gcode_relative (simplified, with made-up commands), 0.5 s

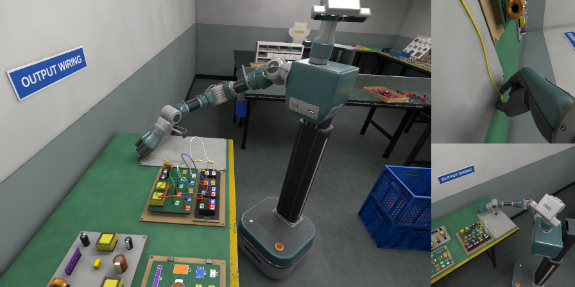R 655 -377 815, 50 -41 -76, 68 73 5, 8, tips 15 30 124, 15 63 125, 6 44 74, -10 40 66, -21 39 60. Base. Camera 942 457 1425, -55 -64 -54, -78 62 5

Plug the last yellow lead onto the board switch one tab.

G91 G1 X-0.3 Y0.8 Z1.3 A0.0 B0.0 C0.0 S0.0
M100 (thumb) -0.5 7.2 0.1
M100 (index) 1.6 -10.1 0.1
